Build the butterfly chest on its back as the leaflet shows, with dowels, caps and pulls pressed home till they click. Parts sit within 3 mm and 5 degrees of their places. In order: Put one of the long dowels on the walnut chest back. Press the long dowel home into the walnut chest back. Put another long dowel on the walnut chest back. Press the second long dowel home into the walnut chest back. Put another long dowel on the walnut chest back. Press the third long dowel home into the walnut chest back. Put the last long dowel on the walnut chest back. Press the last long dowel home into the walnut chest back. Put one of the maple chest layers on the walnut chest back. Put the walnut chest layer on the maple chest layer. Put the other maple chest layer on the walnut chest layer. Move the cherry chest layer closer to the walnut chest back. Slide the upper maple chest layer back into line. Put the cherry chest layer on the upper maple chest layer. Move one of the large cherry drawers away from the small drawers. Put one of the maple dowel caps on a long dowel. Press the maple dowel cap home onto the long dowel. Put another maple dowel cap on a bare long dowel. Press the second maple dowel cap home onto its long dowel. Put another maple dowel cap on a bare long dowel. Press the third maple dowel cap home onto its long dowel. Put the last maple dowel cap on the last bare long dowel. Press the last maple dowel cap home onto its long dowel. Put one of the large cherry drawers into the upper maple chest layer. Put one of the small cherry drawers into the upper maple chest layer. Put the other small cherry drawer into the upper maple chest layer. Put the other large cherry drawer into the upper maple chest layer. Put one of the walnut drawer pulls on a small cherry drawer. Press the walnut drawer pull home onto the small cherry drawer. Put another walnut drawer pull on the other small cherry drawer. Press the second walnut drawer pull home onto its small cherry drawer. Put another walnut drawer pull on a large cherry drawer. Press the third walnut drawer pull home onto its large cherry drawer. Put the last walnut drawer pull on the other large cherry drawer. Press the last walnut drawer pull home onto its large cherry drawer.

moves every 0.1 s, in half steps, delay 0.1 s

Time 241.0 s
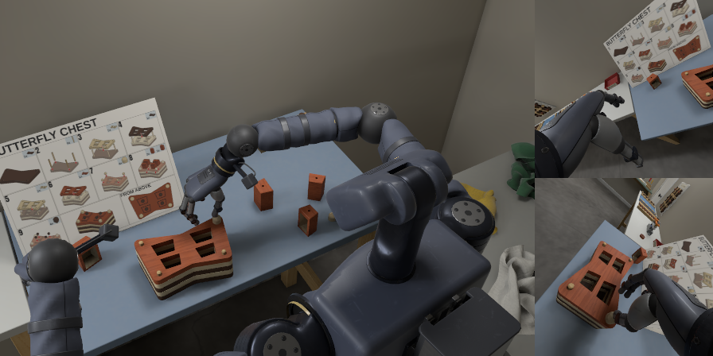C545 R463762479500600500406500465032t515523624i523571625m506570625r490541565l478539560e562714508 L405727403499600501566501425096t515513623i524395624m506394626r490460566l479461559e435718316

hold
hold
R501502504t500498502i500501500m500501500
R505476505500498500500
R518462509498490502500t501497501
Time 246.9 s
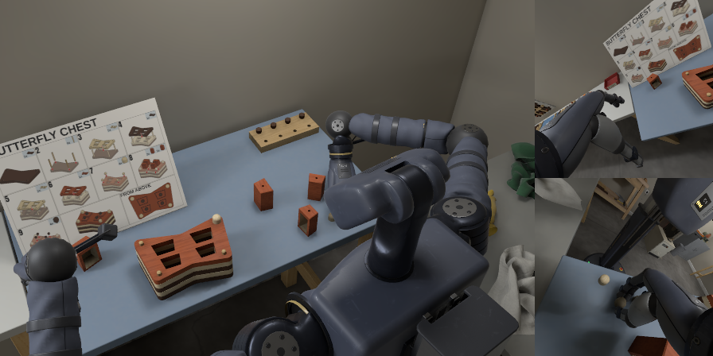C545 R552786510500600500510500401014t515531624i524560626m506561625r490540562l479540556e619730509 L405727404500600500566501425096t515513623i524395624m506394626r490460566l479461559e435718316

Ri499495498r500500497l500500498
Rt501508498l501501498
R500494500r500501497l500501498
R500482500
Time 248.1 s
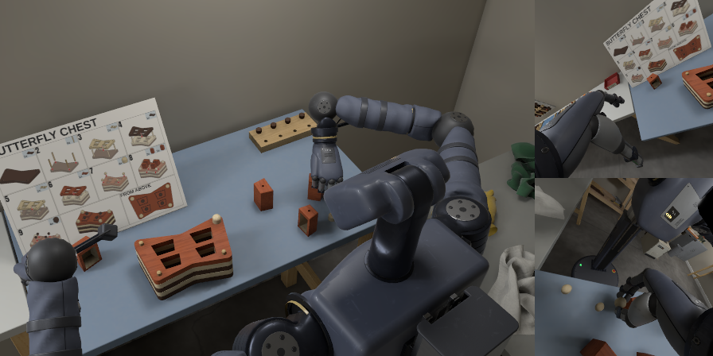C545 R535764498500600500510500401014t515532624i524560625m506560625r490542556l478542551e605723513 L405727404500600500566501425096t515513623i524395624m506394626r490460566l479461559e435718316

R411482440t501509498i499494498e414488508
R411486440m500496498
R411488438
R411486438
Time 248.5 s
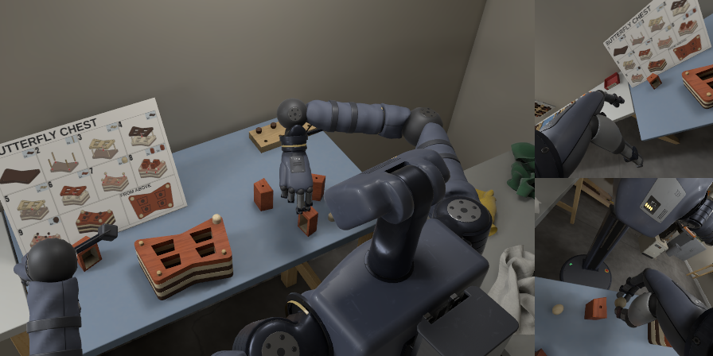C545 R516760485500600500510500401013t515531624i524560625m506560625r490543556l478542551e586722514 L405727404500600500566501425096t515513623i524395624m506394626r490460566l479461559e435718316

R411488440e409488487
R411488440t501510497
R411488440
R411490438500500500500
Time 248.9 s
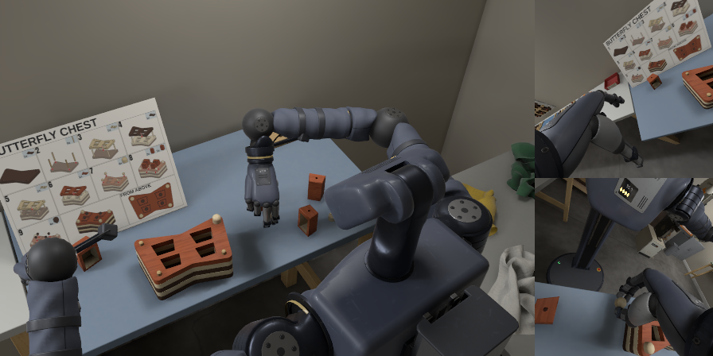C545 R496758472500600500510500401013t514532624i524560625m506560625r490543556l478542551e566720509 L405727404500600500566501425096t515513623i524395624m506394626r490460566l479461559e435718316

R413494441e411488462
R418500445e420490459
R431510453e435496462
R452524465e457508471
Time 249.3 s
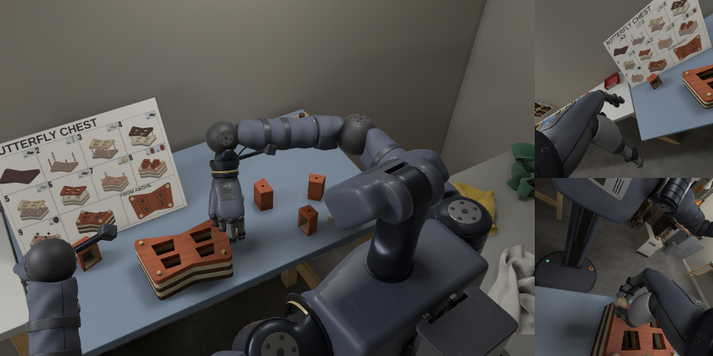C545 R479758460501600500510500401013t514532624i524560625m506560625r490543556l478542551e548718501 L405727404500600500566501425096t515513623i524395624m506394626r490460566l479461559e435718316

R475524482e477514484
R491512493
hold
hold
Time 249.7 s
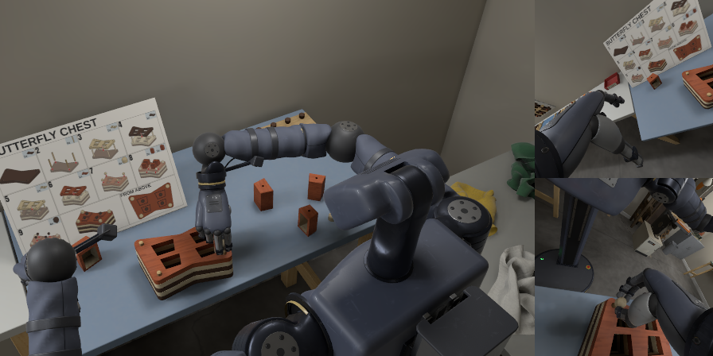C545 R475761457501600500510500401013t514532624i524560625m506560625r490543556l478542551e544720498 L405727404500600500566501425096t515513623i524395624m506394626r490460566l479461559e435718316

hold
hold
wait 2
R500508500502500500500
R500516500504500499500
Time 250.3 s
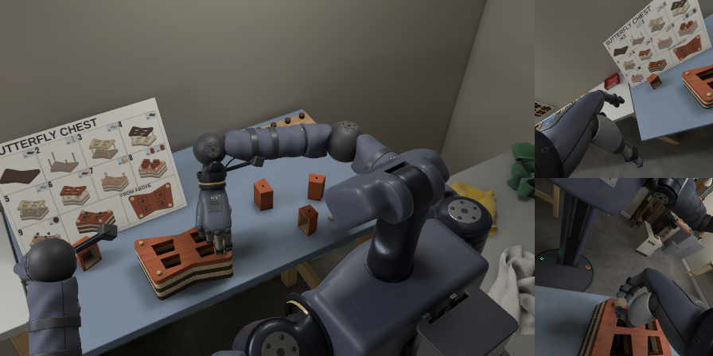C545 R475761457500600501510501401013t514532624i524560625m506560625r490543556l478542551e544720498 L405727404500600500566501425096t515513623i524395624m506394626r490460566l479461559e435718316

R500518500
R500516500
R500514500
R500512500
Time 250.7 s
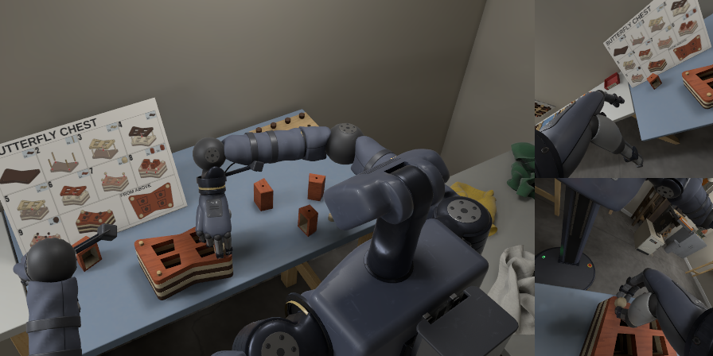C545 R475765458501600502510502401013t514532624i524560625m506560625r490543556l478542551e544722498 L405727404500600500566501425096t515513623i524395624m506394626r490460566l479461559e435718316

R500508500
hold
hold
hold
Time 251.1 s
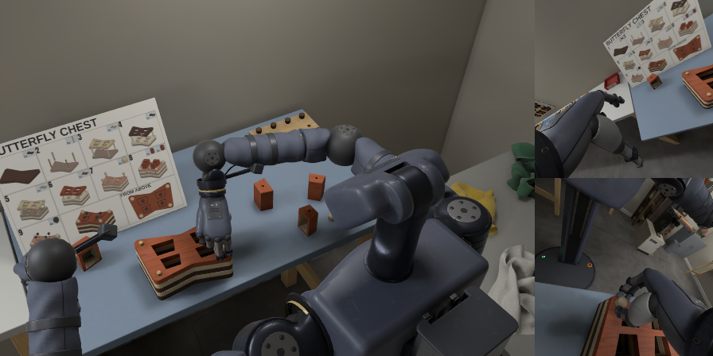C545 R475766457501600502510502401012t515533624i524560625m506560625r490543556l478542551e544723498 L405727404500600500566501425096t515513623i524395624m506394626r490460566l479461559e435718316

hold
Rt501504499i499497499m500498499
R500502500t500499500i500499500m500499500
R500500500t500498500i500502500m500501500
R500496502t500498500i500503500m500503500
R502484502t500497500i500504500m500504500
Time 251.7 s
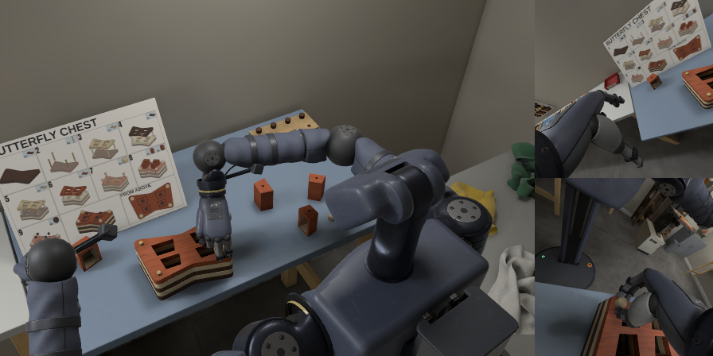C545 R475766457501600502510502401015t515530624i524561625m506561625r490543556l478542551e544723498 L405727404500600500566501425096t515513623i524395624m506394626r490460566l479461559e435718316

R502474500498502500500t500493500i500509500m500509500r500499502l500499501
R503472491t500494500r501497503l501497503
R503478483498500500500i500505500r500498506l501498505
R501488471r500499504
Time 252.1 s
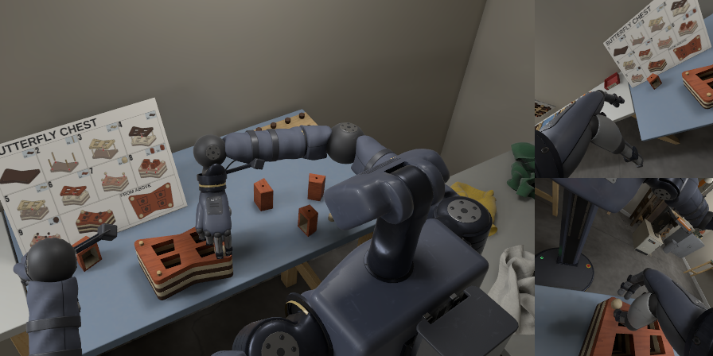C545 R476761457500600501509501400030t515524624i524570625m506569625r490541558l478539553e544721498 L405727404500600500566501425096t515513623i524395624m506394626r490460566l479461559e435718316

R501496467m501501500r500500503l500500502e495492497
R502506475r500500502l500500502
R502514489r500500502
R502518498r500500502
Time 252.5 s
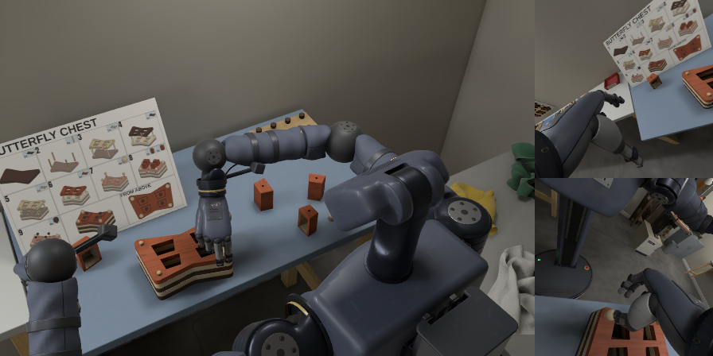C545 R476761451500600501510501400032t515524624i524570625m506571625r490540562l478539557e544720498 L405728404500600501566501425096t515513623i524395624m506394626r490460566l479461559e435718317

R502518500r500500502l501500502
R500524502t500500501r500500502
R500528502t501500501r500500502
R500530502l500500501
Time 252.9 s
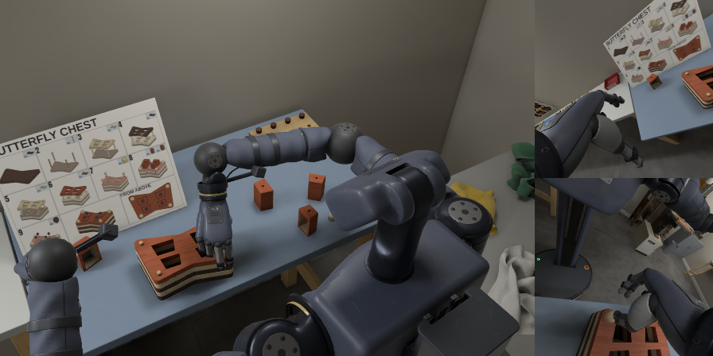C545 R476762451499600501510501400032t514523624i524570625m507571625r490540565l479539559e544721498 L405727404500600501566501425096t515513623i524395624m506394626r490460566l479461559e435718317

hold
hold
hold
hold
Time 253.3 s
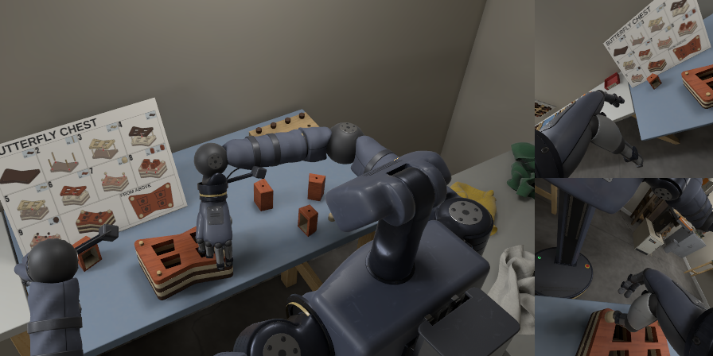C545 R476762451499600503510503400033t515523624i524570625m507571625r490540566l479539559e543720498 L405727403500600501566501425096t515513623i524395624m506394626r490460566l479461559e435718316

R501504504t501499501i500501500m500501500
R501480504t501499502
R512464510
R529462517t501500500e528480520
R554478530t500500499e548486533
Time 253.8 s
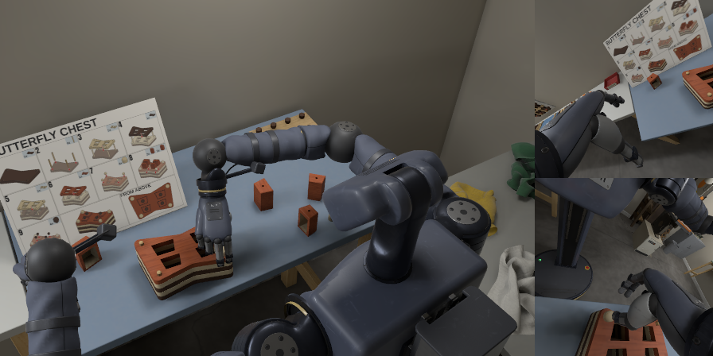C545 R477758452500600501510501400035t515522626i524571625m507572625r490540566l479539559e546718500 L404728404500600500566500425096t515513623i524395624m506394626r490460566l479461559e435718317

R574492542
R584506553
R588512554
R590516554e595510535
